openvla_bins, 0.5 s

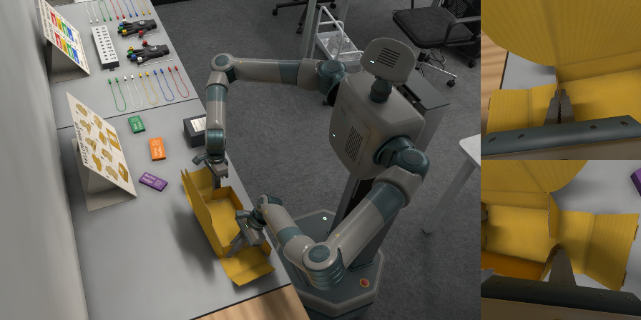R -95 136 1749, -1 82 57, -45 -52 73, 0. L -41 338 1579, -53 71 46, -41 -69 59, 3. Base. Camera 1427, 4 -66 -75

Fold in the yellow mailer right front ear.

168 151 112 134 135 119 0 128 128 128 128 128 128 8 128 128 128
